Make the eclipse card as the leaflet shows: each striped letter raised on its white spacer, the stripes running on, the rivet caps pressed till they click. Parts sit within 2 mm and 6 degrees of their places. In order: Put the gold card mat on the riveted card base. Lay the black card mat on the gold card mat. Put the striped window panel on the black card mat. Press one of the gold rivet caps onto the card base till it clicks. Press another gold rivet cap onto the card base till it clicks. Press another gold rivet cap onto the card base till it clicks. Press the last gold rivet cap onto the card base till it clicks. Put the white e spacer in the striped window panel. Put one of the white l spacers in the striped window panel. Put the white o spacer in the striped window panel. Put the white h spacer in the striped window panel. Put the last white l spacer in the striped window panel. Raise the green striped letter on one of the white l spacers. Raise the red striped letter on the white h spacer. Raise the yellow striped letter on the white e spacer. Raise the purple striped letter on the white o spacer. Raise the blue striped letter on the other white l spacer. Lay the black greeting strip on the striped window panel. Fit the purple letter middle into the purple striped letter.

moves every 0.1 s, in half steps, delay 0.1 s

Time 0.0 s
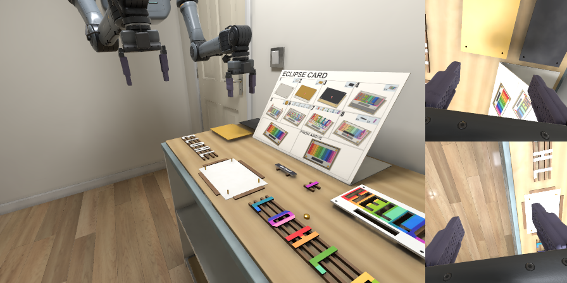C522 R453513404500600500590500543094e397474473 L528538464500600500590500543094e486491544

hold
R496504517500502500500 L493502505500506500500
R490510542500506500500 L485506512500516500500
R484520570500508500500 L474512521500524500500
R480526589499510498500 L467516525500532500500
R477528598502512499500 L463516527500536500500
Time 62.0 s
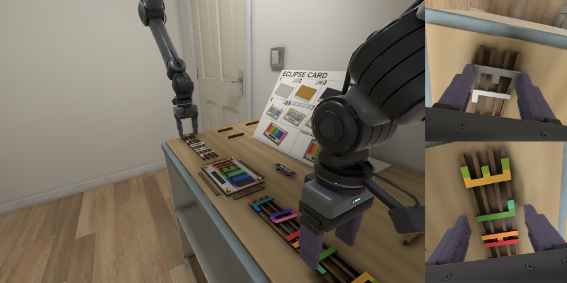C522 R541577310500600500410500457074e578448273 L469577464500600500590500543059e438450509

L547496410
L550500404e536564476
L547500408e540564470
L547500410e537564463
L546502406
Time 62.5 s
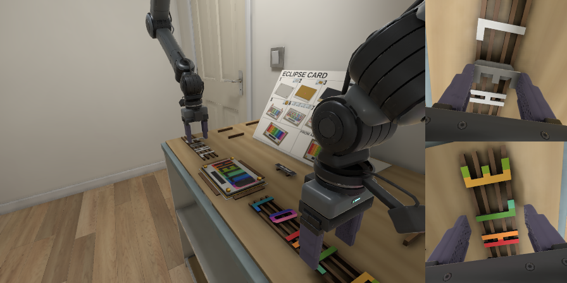C522 R541576310500600500410500457074e578448272 L481576442500600500590500543059e445463504

L548502407
L548500407
L547500408500502500500
L548500407
L548500407
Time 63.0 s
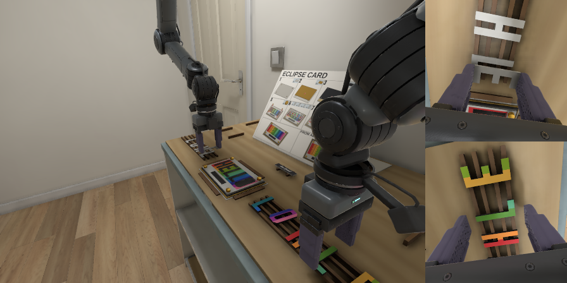C522 R541577310500600500410500457074e578448273 L495577413500600500591500542059e457483485

L547500408
L545500408
L540502423
L529510446
L515512473
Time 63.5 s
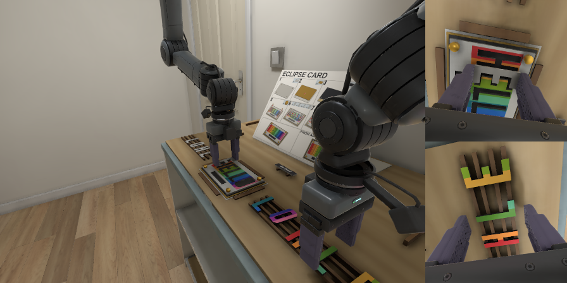C522 R541576310500600500410500457074e578448273 L506578392500600500591500542059e466493466

L505506490
L499502498
hold
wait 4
L499500503
hold
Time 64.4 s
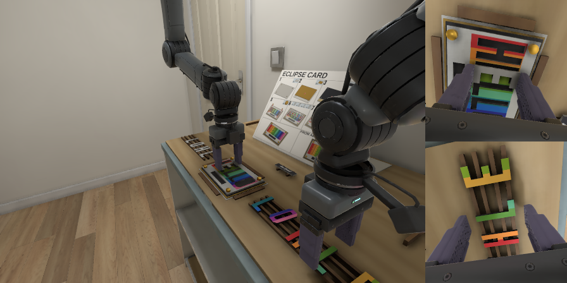C522 R541577310500600500410500457074e578448273 L507579390500600500591500542059e467493465

hold
hold
L502506499
L500512500500498500500
L499512498
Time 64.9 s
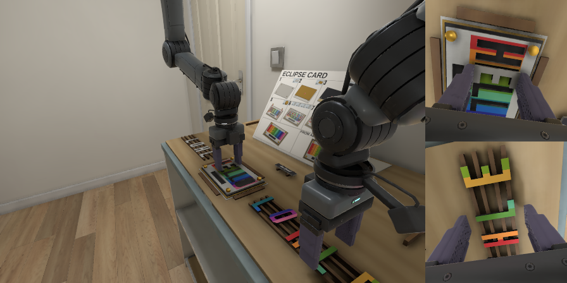C522 R541577310500600500410500457074e578448273 L507580391500600500591500542059e467493465

L499508498
hold
hold
L500502500500500500510
L500502500500500500506
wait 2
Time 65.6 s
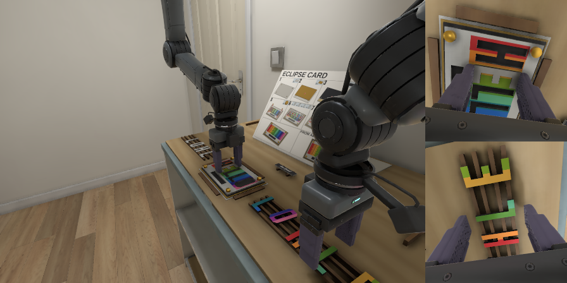C522 R541577310500600500410500457074e578448273 L507581390500600500590500543059e467494465

hold
hold
L501498502
L496478508
L491462521500500500509
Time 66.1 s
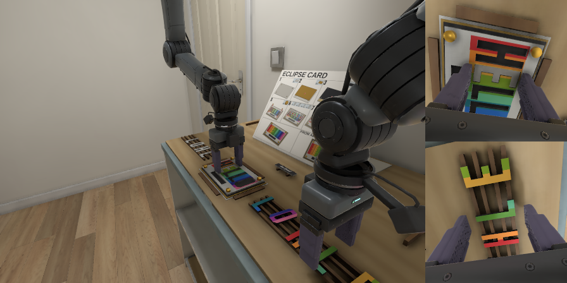C522 R541577310500600500410500457074e578448273 L507580391500600500590500543065e466493466

L472470551
L457490580
L452500593
R500500500 L452500593
L452500593
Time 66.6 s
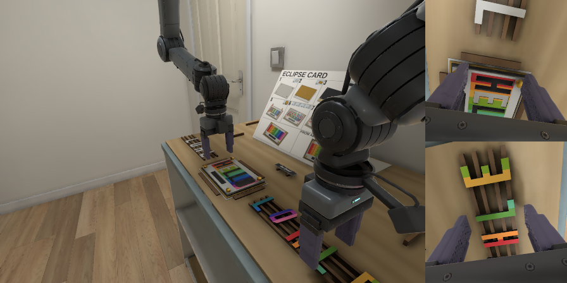C522 R541577310500600500410500457074e578448273 L497575409500600500590500543074e457484484

L452500595
L452500593e472440568
L451500591
L453500592
L452500593
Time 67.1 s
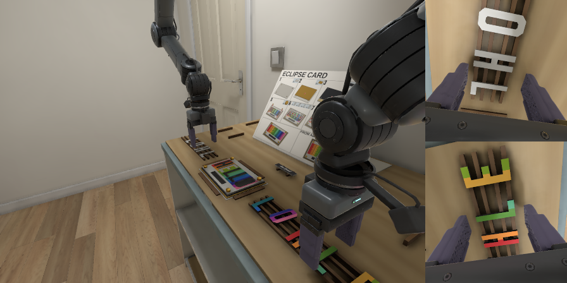C522 R541576310500600500410500457074e578448272 L484575434500600500590500543074e448467501

L452500593
L454500588
L466506568
L478510544
L491508521
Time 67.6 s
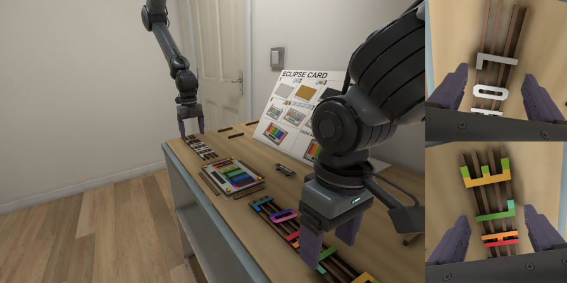C522 R541577310500600500410500457074e578448272 L473576455500600500590500543074e441455508

hold
hold
L499500498
L499502498500500500492
L499512498
L499522498
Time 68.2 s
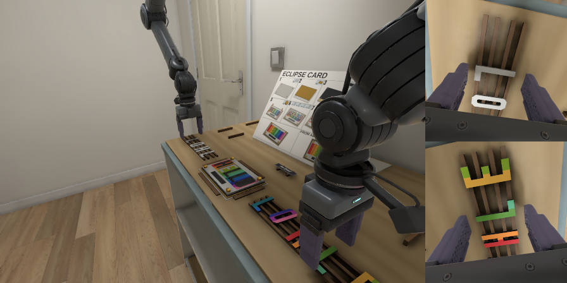C522 R541576310500600500410500457074e578448272 L472577458500600500590500543074e440454508

L498524501
L498518501
L500510500
hold
hold
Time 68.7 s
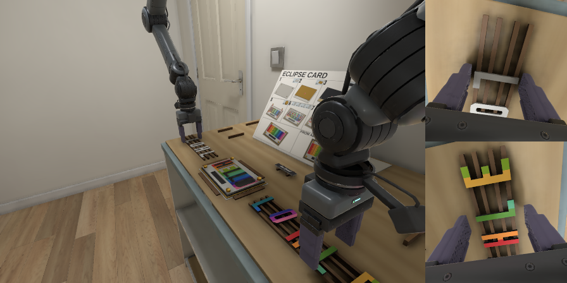C522 R541576310500600500410500457074e578448272 L472582458500600500590500543066e441457507

hold
L500500500500502500460
L500500500500502500460
L500500500500500500460
hold
L500500500500500500460
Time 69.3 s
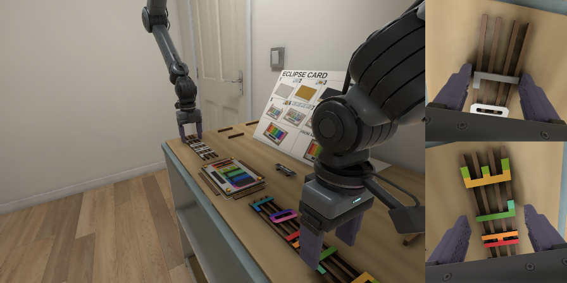C522 R541576310500600500410500457074e578448272 L472582458500600500591500542060e442457507

L500500500500500500490
L504488494500500500490
L510470481500500500490
L522468457e511508500
L538484426e529540485
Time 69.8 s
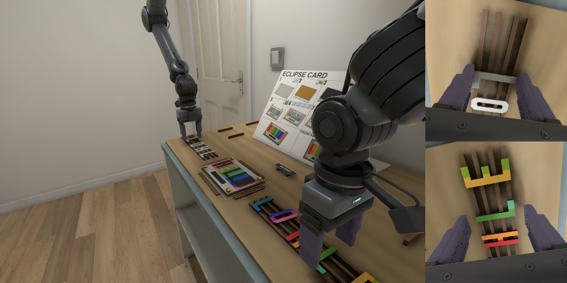C522 R541576310500600500410500457074e578448272 L473579456500600500591500542059e441456507

L550498404
L549502398
L550500400
L551500402
L551500402
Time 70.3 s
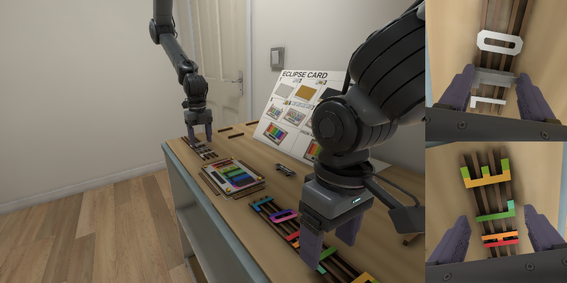C522 R541577310500600500410500457074e578448272 L485577432500600500591500542059e450471498

L551500402
L551500402
L549500403
L551500402
L549500403
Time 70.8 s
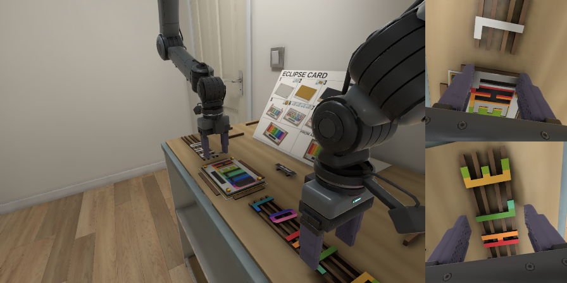C522 R541577310500600500410500457074e578448272 L500577402500600500591500542059e462490474

L543504415
L531510441
L518512468
hold
hold
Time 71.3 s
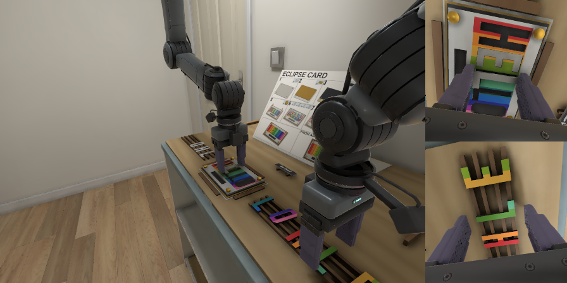C522 R541576310500600500410500457074e578448272 L509579385500600500591500542059e469495461

L498500501
hold
L500504500
L503510501
L503512501
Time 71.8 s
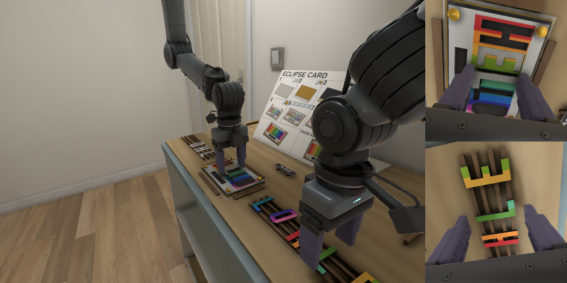C522 R541577310500600500410500457074e578448272 L509579385500600500591500542059e469495461

L500510500
L498506501
hold
L500502500
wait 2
L500502500500500500510
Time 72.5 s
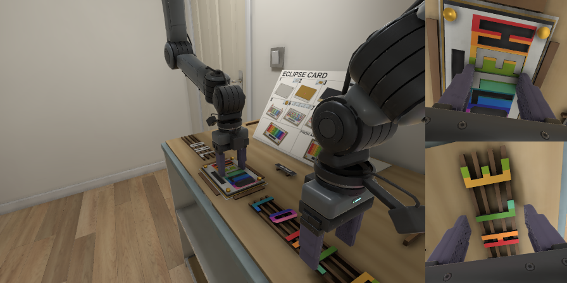C522 R541577310500600500410500457074e578448272 L509581385500600500591500542059e469495460

L500502500500500500506
hold
hold
hold
hold
L498490507
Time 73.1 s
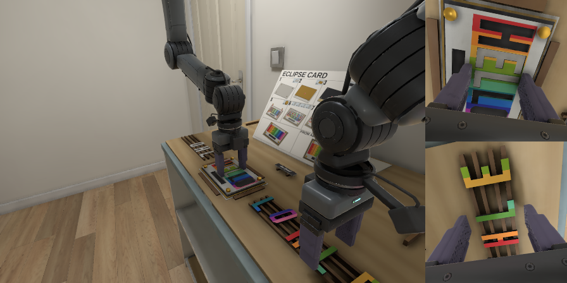C522 R541577310500600500410500457074e578448272 L509581385500600500591500542065e469495460

L493468515
L478464538500500500509
L462480570
L452496593
L450500600
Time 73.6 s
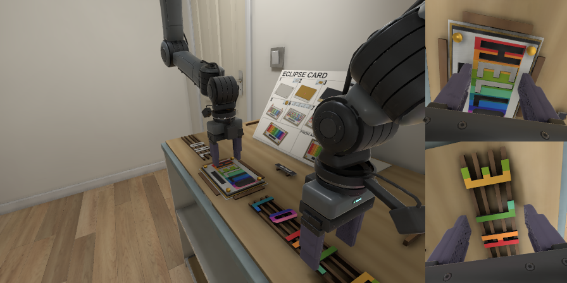C522 R541576310500600500410500457074e578448272 L504575394500600500591500542065e464492469

L449500598e466452585
L449500598e469446582
L449500598e469440576
L449500596
L449502596
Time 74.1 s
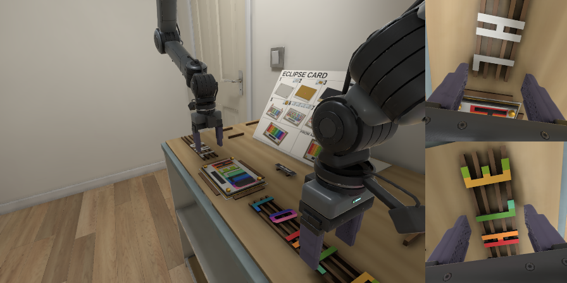C522 R541576310500600500410500457074e578448272 L489575424500600500591500542074e452474496

L449500596
L457502585
L469508561
L483510534
L492506514
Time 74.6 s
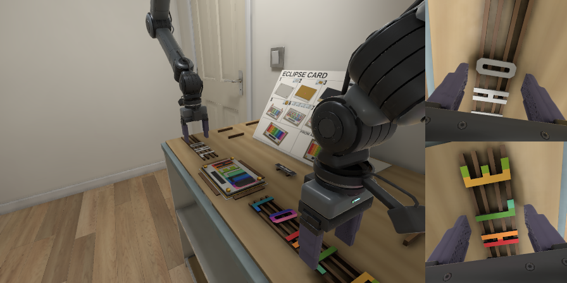C522 R541577310500600500410500457074e578448272 L478576445500600500591500542074e444461505

hold
hold
L500512500500498500492
L500524500
L502522499
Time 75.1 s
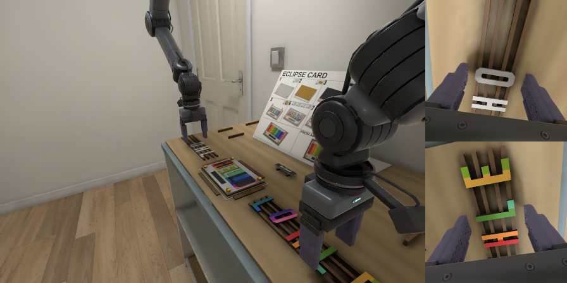C522 R541577310500600500410500457074e578448272 L477579446500600500590500543073e445463504

L502516499
L500510500
hold
hold
hold
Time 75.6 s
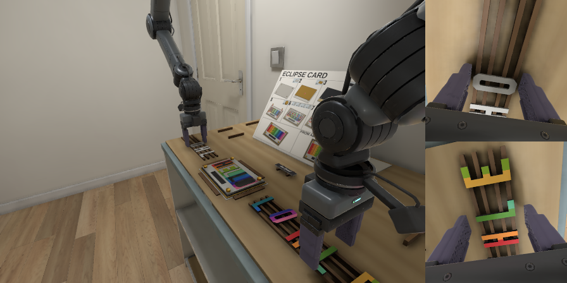C522 R541576310500600500410500457074e578448272 L477582446500600500590500543066e446464503

L500500500500500500460
L500500500500500500460
L500500500500500500460
L500500500500500500460
L500500500500500500490
L500500500500500500490
L503488497500500500490
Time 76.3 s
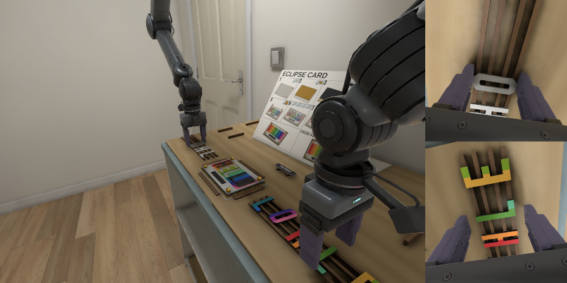C522 R541576310500600500410500457074e578448272 L477582446500600500590500543059e446464503

L508470486
L519468465
L534484436
L542498414e537558463
L545502408e542562452
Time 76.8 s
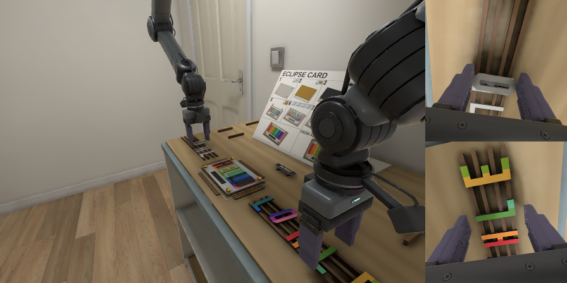C522 R541577310500600500410500457074e578448272 L484577433500600500590500543059e449470499

L545500410e537560445
L545500410e533558439
L546500412e530554433
L545500410e531550429
L545500410e534546425
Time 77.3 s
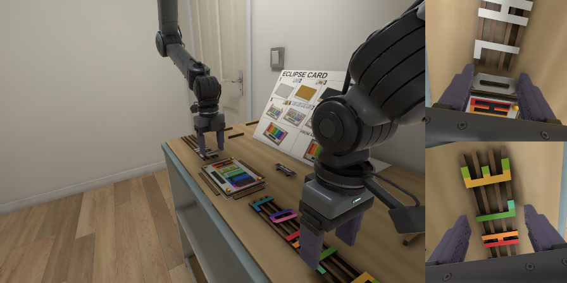C522 R541576310500600500410500457074e578448272 L496577411500600500590500543059e457483486

L545500410e535542423
L545500410e536536420
L545500410e540530419
L546500412e543524420
L547500414e543520420
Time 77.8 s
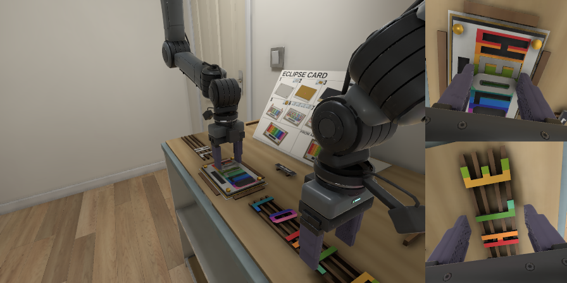C522 R541576310500600500410500457074e578448272 L509577384500600500590500543059e469495460

L538502426e538514430
L525510448e530506450
L512512474e517502472
L505506492e507500491
Le502500499
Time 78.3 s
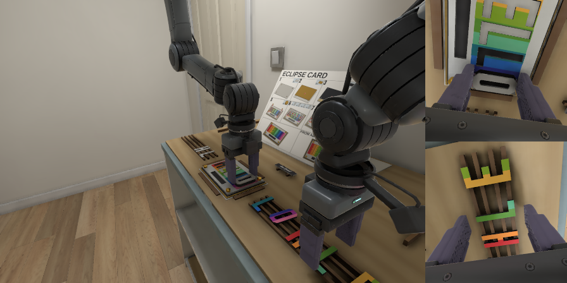C522 R541576310500600500410500457074e578448272 L515579372500600500590500543059e476497448

L501500502
hold
L500504500
L501510502
L501512502
L501510502500502500500
